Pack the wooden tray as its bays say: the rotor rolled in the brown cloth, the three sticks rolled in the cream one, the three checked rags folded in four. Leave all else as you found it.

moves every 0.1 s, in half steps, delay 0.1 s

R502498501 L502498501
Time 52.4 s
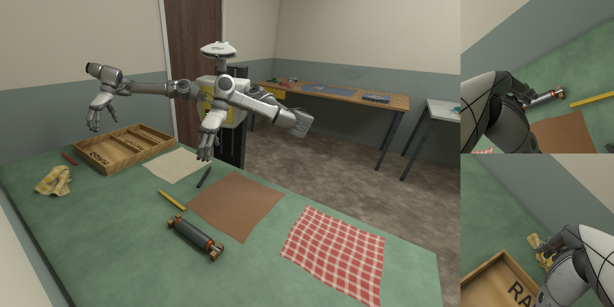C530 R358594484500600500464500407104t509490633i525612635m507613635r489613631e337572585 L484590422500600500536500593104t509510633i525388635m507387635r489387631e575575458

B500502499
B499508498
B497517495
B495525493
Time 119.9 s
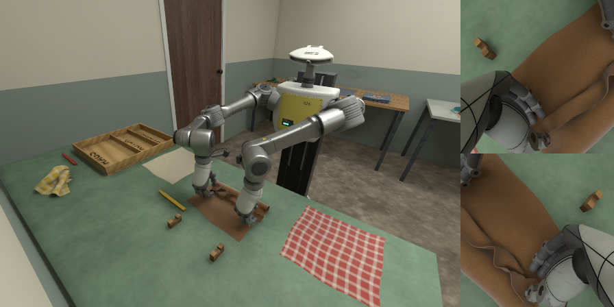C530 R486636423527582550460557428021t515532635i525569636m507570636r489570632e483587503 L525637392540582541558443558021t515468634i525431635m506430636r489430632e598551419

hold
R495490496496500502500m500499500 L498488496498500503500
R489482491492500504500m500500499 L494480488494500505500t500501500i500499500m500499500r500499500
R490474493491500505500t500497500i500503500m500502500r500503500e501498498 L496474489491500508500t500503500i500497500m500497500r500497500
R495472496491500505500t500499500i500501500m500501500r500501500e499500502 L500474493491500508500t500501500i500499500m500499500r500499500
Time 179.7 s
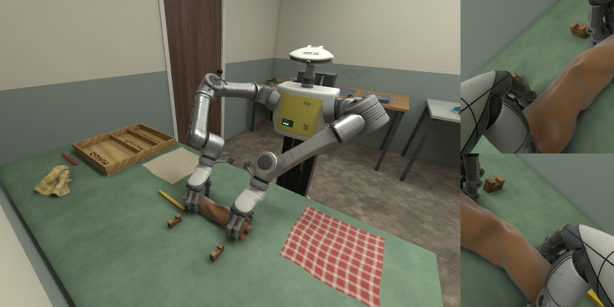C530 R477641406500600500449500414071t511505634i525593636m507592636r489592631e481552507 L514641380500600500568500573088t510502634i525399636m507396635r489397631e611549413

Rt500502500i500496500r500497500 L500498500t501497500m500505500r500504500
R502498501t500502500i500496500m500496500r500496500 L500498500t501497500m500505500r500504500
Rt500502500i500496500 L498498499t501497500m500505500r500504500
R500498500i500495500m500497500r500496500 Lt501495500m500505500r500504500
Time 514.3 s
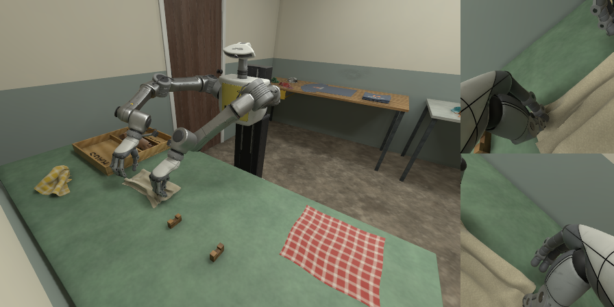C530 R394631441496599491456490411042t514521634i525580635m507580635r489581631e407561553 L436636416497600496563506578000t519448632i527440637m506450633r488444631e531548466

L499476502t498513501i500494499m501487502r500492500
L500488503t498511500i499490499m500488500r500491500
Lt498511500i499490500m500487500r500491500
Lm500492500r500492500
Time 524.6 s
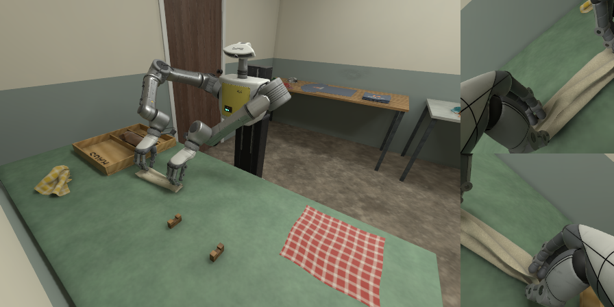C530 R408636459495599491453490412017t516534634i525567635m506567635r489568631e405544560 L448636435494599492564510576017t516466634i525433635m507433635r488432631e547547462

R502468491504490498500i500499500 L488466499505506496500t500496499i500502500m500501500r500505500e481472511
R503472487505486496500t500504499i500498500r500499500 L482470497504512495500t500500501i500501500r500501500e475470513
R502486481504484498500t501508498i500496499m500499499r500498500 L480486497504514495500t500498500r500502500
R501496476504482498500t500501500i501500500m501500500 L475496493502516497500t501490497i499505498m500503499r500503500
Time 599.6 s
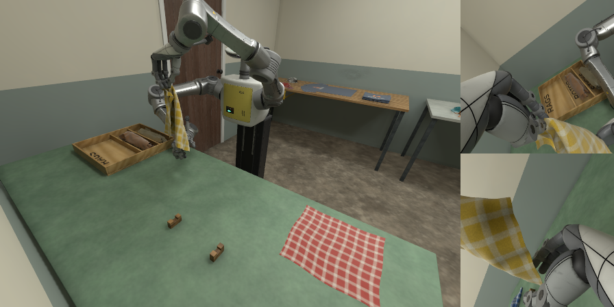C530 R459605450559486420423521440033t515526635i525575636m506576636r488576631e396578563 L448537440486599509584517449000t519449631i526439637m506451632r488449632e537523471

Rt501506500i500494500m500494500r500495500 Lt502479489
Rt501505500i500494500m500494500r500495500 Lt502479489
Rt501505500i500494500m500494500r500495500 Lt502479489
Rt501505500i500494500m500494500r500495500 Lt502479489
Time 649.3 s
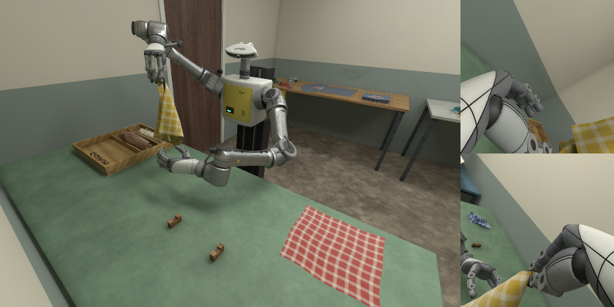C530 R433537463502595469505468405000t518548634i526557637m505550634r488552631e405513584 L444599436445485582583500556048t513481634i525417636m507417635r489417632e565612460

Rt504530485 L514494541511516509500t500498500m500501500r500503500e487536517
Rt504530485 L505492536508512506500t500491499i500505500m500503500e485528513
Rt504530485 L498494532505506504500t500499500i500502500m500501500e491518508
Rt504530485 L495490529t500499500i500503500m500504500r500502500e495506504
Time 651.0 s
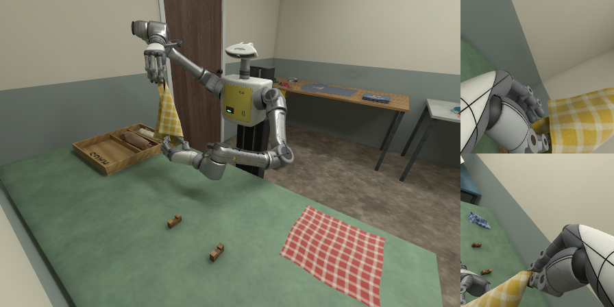C530 R433537463502595469505468405000t518548634i526557637m505550634r488552631e405513584 L443596452455476586588500547025t515470634i525429635m506429635r489430632e564621464

Rt504530485 Li500504500m500504500r500506500
Rt504530485 Lt500497500i500504500m500504500r500506500
Rt504530485 Lt500497500i500504500m500504500r500506500
Rt504530485 Lt500497500i500504500m500505500r500506500
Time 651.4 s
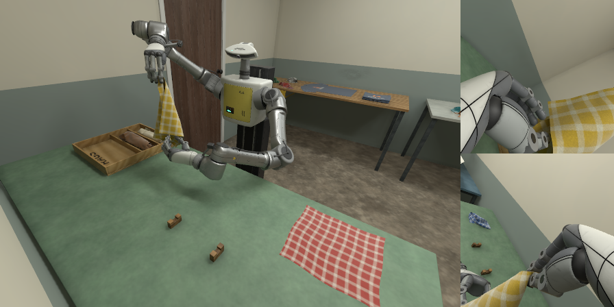C530 R433537463502595469505468405000t518548634i526557637m505550634r488552631e405513584 L443596452455476586588500547017t516467634i525434635m506434635r489437632e564621464

Rt504530485 Lt500497500i500504500m500505500r500505500
Rt504530485 Lt500497500i500504500m500505500
Rt504530485 Lt501497500i500505500m500505500
Rt504530485 Lt501496500i500505500m500505500
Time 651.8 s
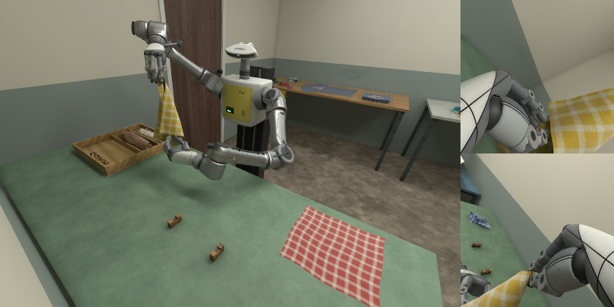C530 R433537463502595469505468405000t518548634i526557637m505550634r488552631e405513584 L443596452455476586588500547008t516463634i525439635m506440635r489444632e564621464

Rt504530485 Li500505500m500504500
Rt504530485 Lt501496501
Rt504530485
Rt504530485 Lt501496500
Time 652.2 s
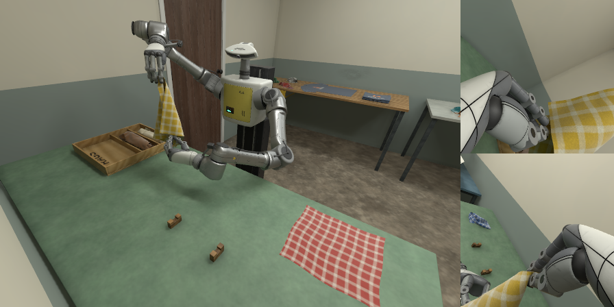C530 R433537463502595469505468405000t518548634i526557637m505550634r488552631e405513584 L443596452455476586588500547000t517459634i525445636m506445635r489444632e564621464

Rt504530485 Lt500495498i499504499m500502499r500503500
Rt504530485 Lt502484494i498510496m500505498r500504500
Rt504530485 Lt503474488i496516493m499508496
Rt504530485 Lt503471486i496518492m499508496
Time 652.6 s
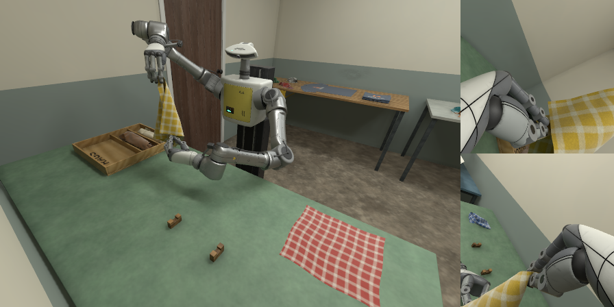C530 R433537463502595469505468405000t518548634i526557637m505550634r488552631e405513584 L443596452455476586588500547000t518455634i525446636m506447635r489447632e564621464

Rt504530485 Lt503472486
Rt504530485 Lt503473487i500520491
Rt504530485 Lt503474487
Rt504530485 Lt503474487
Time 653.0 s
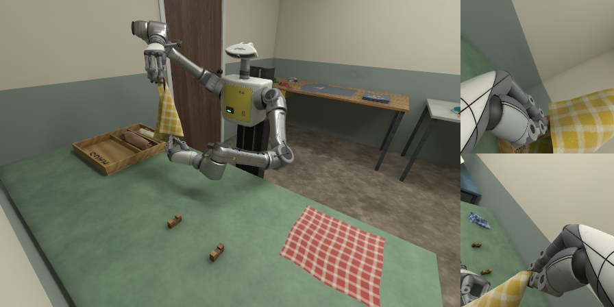C530 R433537463502595469505468405000t518548634i526557637m505550634r488552631e405513584 L443596452455476586588500547000t518453633i523444636m505450633r489448632e564621464

Rt504530485 Lt503474487
Rt504530485 Lt503474487
Rt504530485 Lt503474487
Rt504530485 Lt503474487
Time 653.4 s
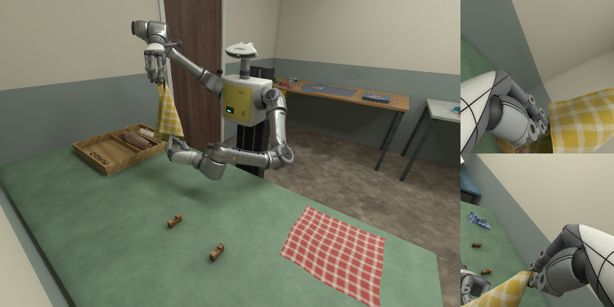C530 R433537463502595469505468405000t518548634i526557637m505550634r488552631e405513584 L443596452455476586588500547000t518453633i524445636m505450633r489448632e564621464

Rt504530485 Lt503474487
Rt504530485 Lt503474487
Rt504530485 Lt503474487
Rt504530485 Lt503475488i497519492m500504498
Rt504530485 Lt500488494i500505498m501495500r500493501
Rt504530485 Lt498509500i501492500m501481504r500486501
Rt504530485 Lt497519501i501483500m501478502r500476501
Rt504530485 Lt497520502i501483499m500484501r500483500
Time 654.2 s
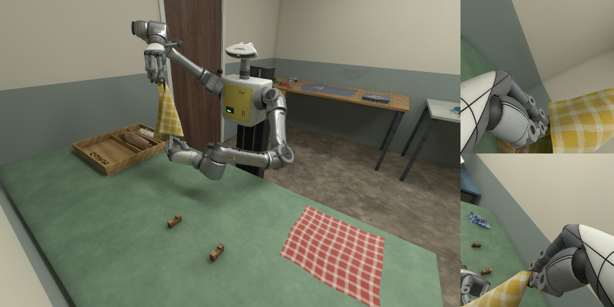C530 R433537463502595469505468405000t518548634i526557637m505550634r488552631e405513584 L443596452455476586588500547000t518454633i524443637m506443634r489441632e564621464

Rt504530485 Lt498513501i500488499m500492499r500492498
Rt504530485 Lr500498499
Rt504530485 Li500498500m500498500
Rt504530485
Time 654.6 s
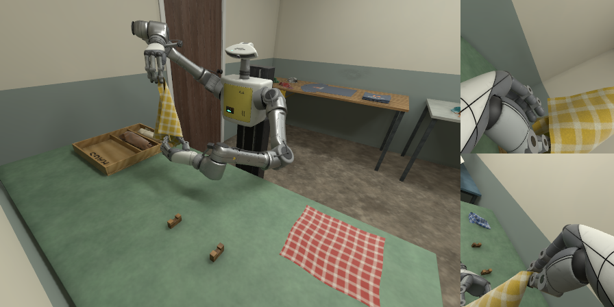C530 R433537463502595469505468405000t518548634i526557637m505550634r488552631e405513584 L443596452455476586588500547031t515473634i525426635m506426635r489425631e564621464

Rt504530485
Rt504530485
Rt504530485
Rt504530485
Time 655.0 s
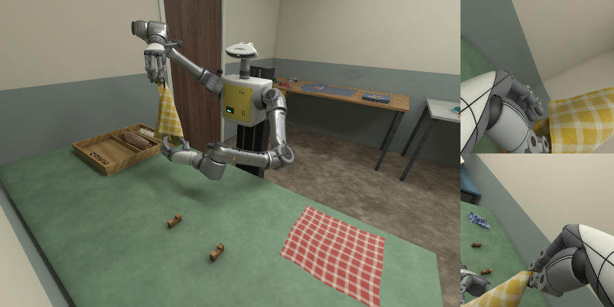C530 R433537463502595469505468405000t518548634i526557637m505550634r488552631e405513584 L443596452455476586588500547032t515473634i525425635m506425635r489424632e564621464

Rt504530485
Rt504530485
Rt504530485
Rt504530485
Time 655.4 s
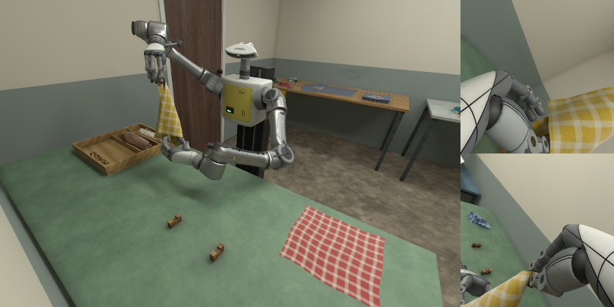C530 R433537463502595469505468405000t518548634i526557637m505550634r488552631e405513584 L443596452455476586588500547032t515473634i525425635m506425635r489424632e564621464

Rt504530485
Rt504530485
Rt504530485
Rt504530485
Rt504530485
Rt504530485
Rt504530485
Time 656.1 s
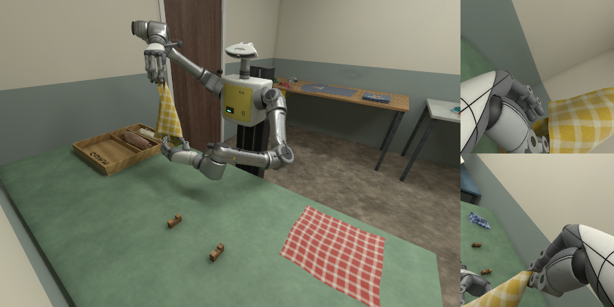C530 R433537463502595469505468405000t518548634i526557637m505550634r488552631e405513584 L443596452455476586588500547032t515473634i525425635m506425635r489424632e564621464

Rt504530485
Rt504530485
Rt504530485
Rt504530485
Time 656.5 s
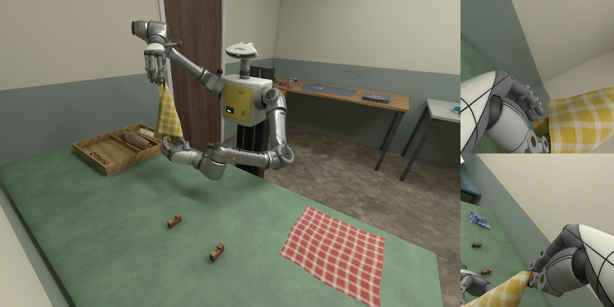C530 R433537463502595469505468405000t518548634i526557637m505550634r488552631e405513584 L443596452455476586588500547032t515473634i525425635m506425635r489424632e564621464

Rt504530485
Rt504530485
Rt504530485
Rt504530485
Rt504530485
Rt504530485
Rt504530485
Rt504530485
Rt504530485
Rt504530485
Rt504530485 L499498504r500501500
Rt504530485 L494500508
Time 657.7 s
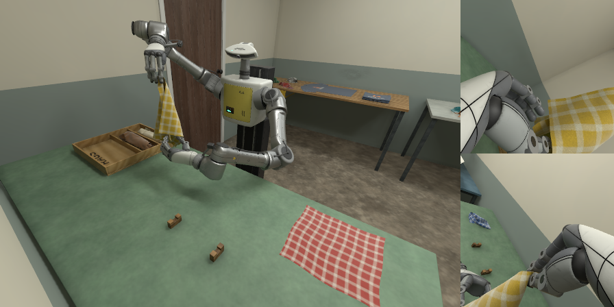C530 R433537463502595469505468405000t518548634i526557637m505550634r488552631e405513584 L443596452455476586588500547032t515473634i525425635m506425635r489424632e564621464

Rt504530485 L490502513
Rt504530485 L489502514t500499500i500501500
Rt504530485 L488502516
Rt504530485 L488500516
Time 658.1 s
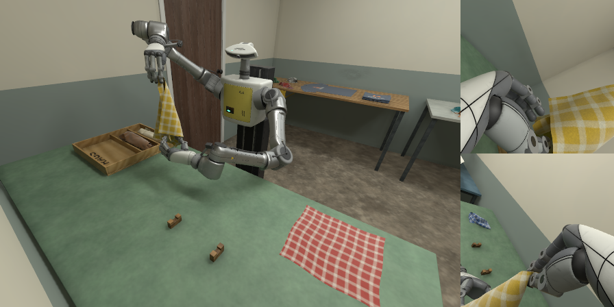C530 R433537463502595469505468405000t518548634i526557637m505550634r488552631e405513584 L441596454455476586588500547032t515473634i525426635m506425635r489425632e563621465

Rt504530485 L490500513m500501500
Rt504530485 L494500508
Rt504530485
Rt504530485
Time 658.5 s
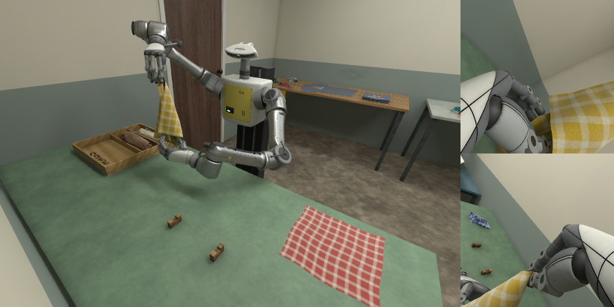C530 R433537463502595469505468405000t518548634i526557637m505550634r488552631e405513584 L439597456455476586588500547030t515473634i525426635m506426635r489425632e562622465

Rt504530485
Rt504530485 Lt500498500i500502500m500502500r500503500
Rt504530485 Lt501496500i500505500m500505500r500506500
Rt504530485 Lt501496500i500505500r500506500
Rt504530485 Lt501496500i500505500m500505500r500506500
Rt504530485 Lt501497500i500505500m500505500r500506500
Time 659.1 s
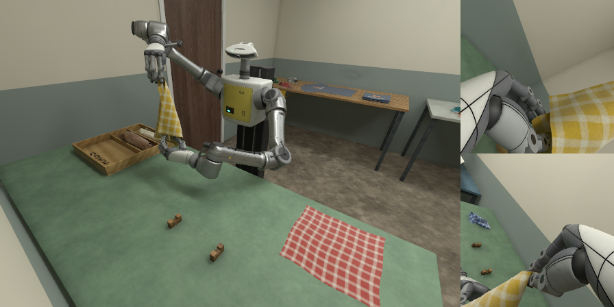C530 R433537463502595469505468405000t518548634i526557637m505550634r488552631e405513584 L439597456455476586588500547023t515469634i525430635m506430635r489431632e561622465

Rt504530485 Lt501497500i500505500m500505500r500506500
Rt504530485 Lt501497500i500505500m500505500r500506499
Rt504530485 Lt501496500i500506500m500505500r500506499
Rt504530485 Lt501496500i500506500m500505500r500506500
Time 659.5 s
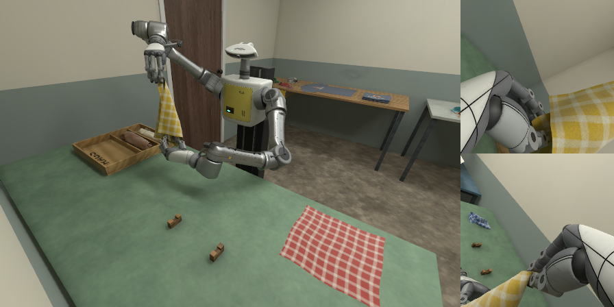C530 R433537463502595469505468405000t518548634i526557637m505550634r488552631e405513584 L439597456455476586588500547013t516465634i525437636m506437635r489438632e561622465

Rt504530485 Lt501496500i500506500m500505500
Rt504530485 Lt501496501i500505500m500505500r500503500
Rt504530485 Lt501496501m500504500
Rt504530485 Lt501495500i500504499m500505500r500503500
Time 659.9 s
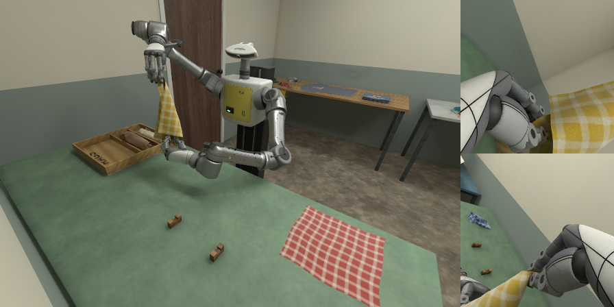C530 R433537463502595469505468405000t518548634i526557637m505550634r488552631e405513584 L439597456455476586588500547001t517460634i525444636m506443635r489444631e561622465

Rt504530485 Lt501493500i500505499m500505500r500504500
Rt504530485 Lt501493500
Rt504530485 Lt501493499i499503499m500503499
Rt504530485 Lt502480493i497510496m499507496
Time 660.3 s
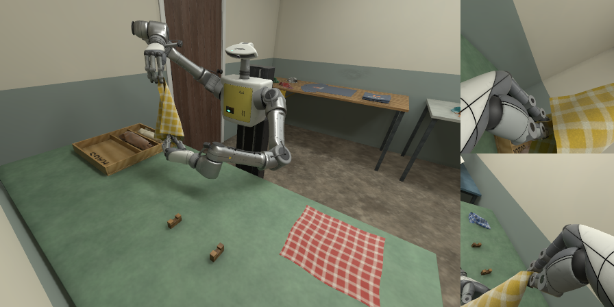C530 R433537463502595469505468405000t518548634i526557637m505550634r488552631e405513584 L439597456455476586588500547000t517459636i526446636m507446637r489448631e561622465

Rt504530485 Lt504469487i495516493m499510495
Rt504530485 Lt505462482i494520491m499512494
Rt504530485 Lt505462482
Rt504530485 Lt505463482
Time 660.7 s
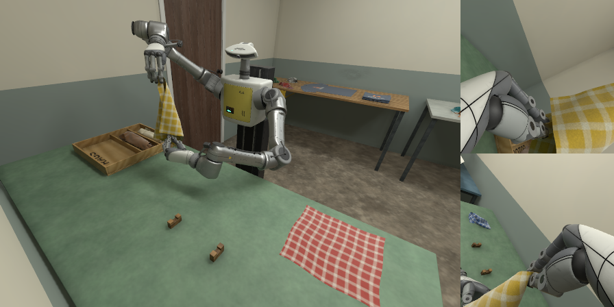C530 R433537463502595469505468405000t518548634i526557637m505550634r488552631e405513584 L439597456455476586588500547000t517458636i525446635m507449636r489449631e562622465

Rt504530485 Lt505463483
Rt504530485 Lt505463483
Rt504530485 Lt505463483
Rt504530485 Lt505463483
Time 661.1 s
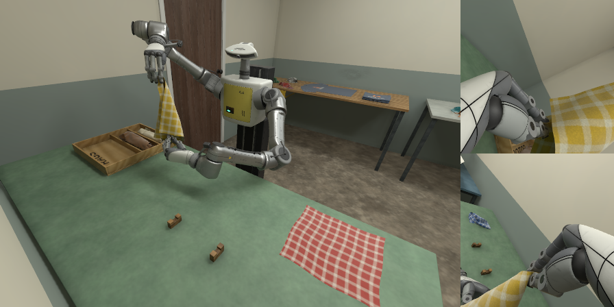C530 R433537463502595469505468405000t518548634i526557637m505550634r488552631e405513584 L439597456455476586588500547000t517458636i525446636m508449636r489449631e561622465

Rt504530485 Lt505463483
Rt504530485 Lt505463483
Rt504530485 Lt505463483
Rt504530485 Lt505463483
Rt504530485 Lt505463483
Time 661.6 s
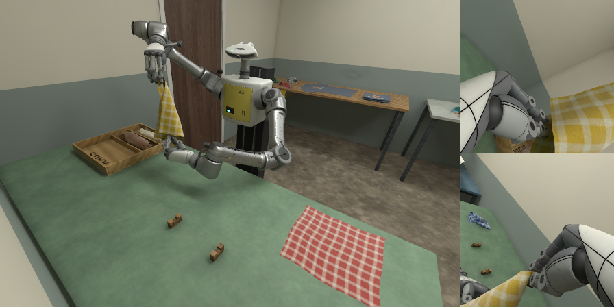C530 R433537463502595469505468405000t518548634i526557637m505550634r488552631e405513584 L439597456455476586588500547000t517458636i525446636m508449636r489449631e561622465

Rt504530485 Lt505463483
Rt504530485 Lt505463483
Rt504530485 Lt505463483
Rt504530485 Lt505463483
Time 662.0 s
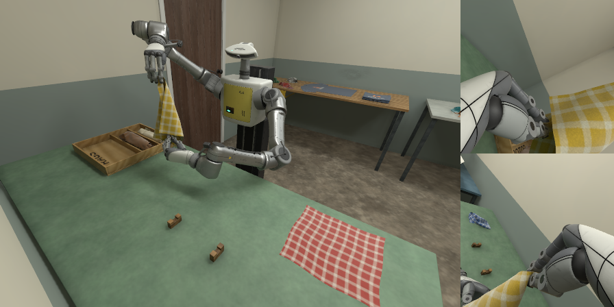C530 R433537463502595469505468405000t518548634i526557637m505550634r488552631e405513584 L439597456455476586588500547000t517458636i525446636m508449636r489449631e561622465

Rt504530485 Lt505463483
Rt504530485 Lt505463483
Rt504530485 Lt505463483
Rt504530485 Lt505463483
Rt504530485 Lt505463483
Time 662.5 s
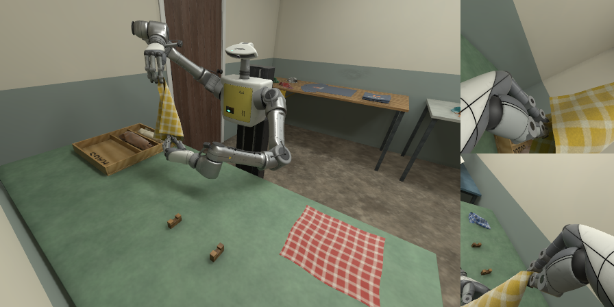C530 R433537463502595469505468405000t518548634i526557637m505550634r488552631e405513584 L439597456455476586588500547000t517458636i525446636m508449636r489449631e561622465

Rt504530485 Lt505463483
Rt504530485 Lt505463483
Rt504530485 Lt505463483
Rt504530485 Lt505463483
Rt504530485 Lt505463483
Rt504530485 Lt505463483
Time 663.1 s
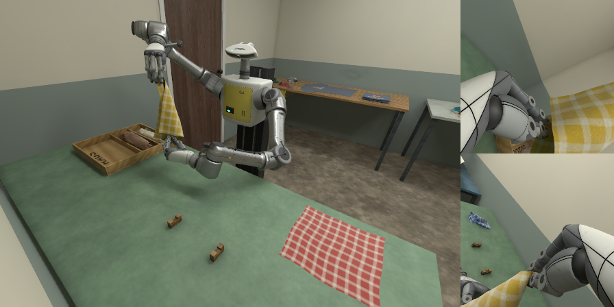C530 R433537463502595469505468405000t518548634i526557637m505550634r488552631e405513584 L439597456455476586588500547000t517458636i525446636m508449636r489449631e561622465

Rt504530485 Lt505463483
Rt504530485 Lt505463483
Rt504530485 Lt505463483
Rt504530485 Lt505463483
Rt504530485 Lt505463483
Rt504530485 Lt505463483
Rt504530485 Lt505463483
Rt504530485 Lt505463483
Rt504530485 Lt505463483
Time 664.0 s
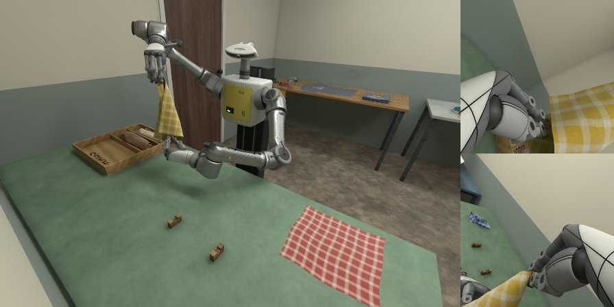C530 R433537463502595469505468405000t518548634i526557637m505550634r488552631e405513584 L439597456455476586588500547000t517458636i525446636m508449636r489449631e561622465

Rt504530485 Lt505463483
Rt504530485 Lt505463483
Rt504530485 Lt505463483
Rt504530485 Lt505463483
Rt504530485 Lt505463483
Rt504530485 Lt505463483
Rt504530485 Lt505463483
Rt504530485 Lt505463483
Rt504530485 Lt505463483
Rt504530485 Lt505463483
Rt504530485 Lt505463483
Rt504530485 Lt505463483
Rt504530485 Lt505463483
Rt504530485 Lt505463483
Rt504530485 Lt505463483
Rt504530485 Lt505463483
Rt504530485 Lt505463483
Rt504530485 Lt505463483
Rt504530485 Lt505463483
Rt504530485 Lt505463483
Rt504530485 Lt505463483
Rt504530485 Lt505463483
Rt504530485 Lt505463483
Rt504530485 Lt505463483
Rt504530485 Lt505463483
Rt504530485 Lt505463483
Rt504530485 Lt505463483
Rt504530485 Lt505463483
Rt504530485 Lt505463483
Rt504530485 Lt505463483
Rt504530485 Lt505463483
Rt504530485 Lt505463483
Rt504530485 Lt505463483
Rt504530485 Lt505463483
Rt504530485 Lt505463483
Rt504530485 Lt505463483
Rt504530485 Lt505463483 B503497500
Rt504530485 Lt505463483 B512489501
Rt504530485 Lt505463483 B525479503
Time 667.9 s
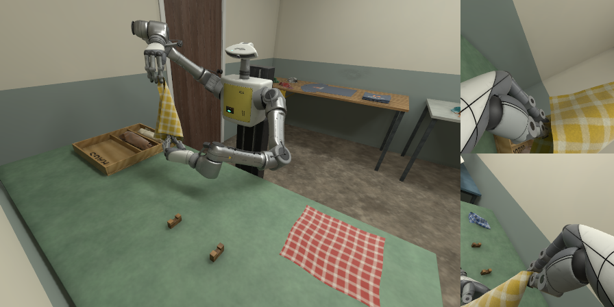C530 R433537463502595468505468405000t518548634i526557637m505550634r488552631e405513584 L438597456455476586588500547000t517458636i525446636m508449636r489449631e561622465

Rt504530485 Lt505463483 B534471504
Rt504530485 Lt505463483 B537468504
Rt504530485 Lt505463483 B534471504
Rt504530485 Lt505463483 B526478503
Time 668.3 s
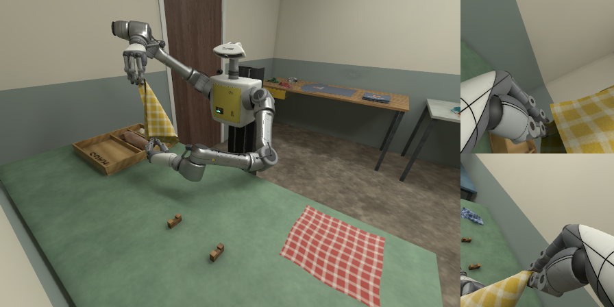C530 R414538457503595469506469405000t518548634i526557637m505550634r488552631e388514579 L420598450454476585588500548000t517458636i525446636m508450636r489449631e545622462

Rt504530485 Lt505463483 B513489502
Rt504530485 Lt505463483
Rt504530485 Lt505463483
Rt504530485 Lt505463483
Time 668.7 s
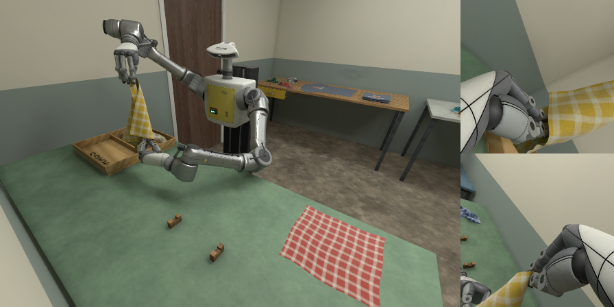C530 R410537457503595468507468405000t518548634i526557637m505550634r488552631e380513577 L416597449453476585588500548000t517458636i525446636m508450636r489449631e539622460

Rt504530485 Lt505463483
Rt504530485 Lt505463483
Rt504530485 Lt505463483
Rt504530485 Lt505463483
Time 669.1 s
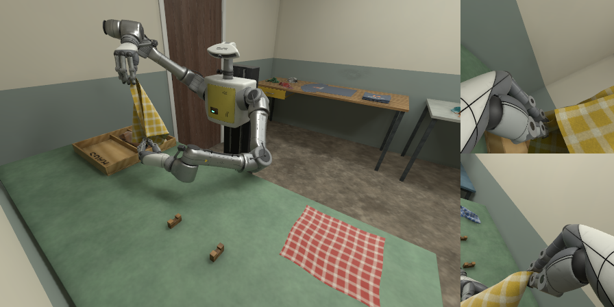C530 R410537456503595469507469405000t518548634i526557637m505550634r488552631e380513577 L415597449453476585588500548000t517458636i525446636m508450636r489449631e538622460

Rt504530485 Lt505463483
Rt504530485 Lt505463483
Rt504530485 Lt505463483
Rt504530485 Lt505463483
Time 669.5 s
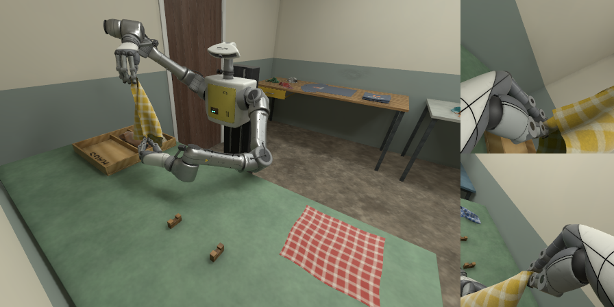C530 R410537456503595469507468405000t518548634i526557637m505550634r488552631e380513577 L416597449453476585588500548000t517458636i525446636m508450636r489449631e538622460

Rt504530485 Lt505463483
Rt504530485 Lt505463483
Rt504530485 Lt505463483
Rt504530485 Lt505463483
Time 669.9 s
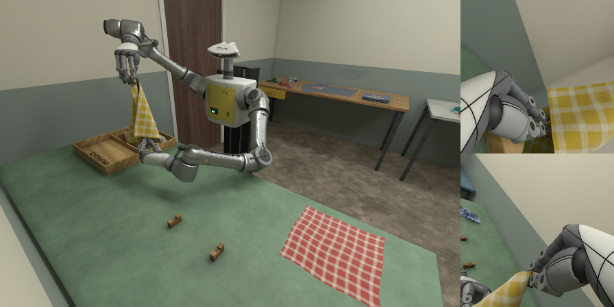C530 R410537456503595469507468405000t518548634i526557637m505550634r488552631e380513577 L416597449453476585588500548000t517458636i525446636m508450636r489449631e538622460

Rt504530485 Lt505463483
Rt504530485 Lt505463483
Rt504530485 Lt505463483
Rt504530485 Lt505463483
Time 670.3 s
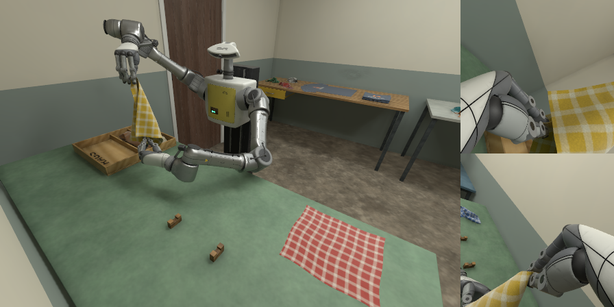C530 R410537456503595469507468405000t518548634i526557637m505550634r488552631e380513577 L416597449453476585588500548000t517458636i525446636m508450636r489449631e538622460

Rt504530485 Lt505463483
Rt504530485 Lt505463483
Rt504530485 Lt505463483
Rt504530485 Lt505463483
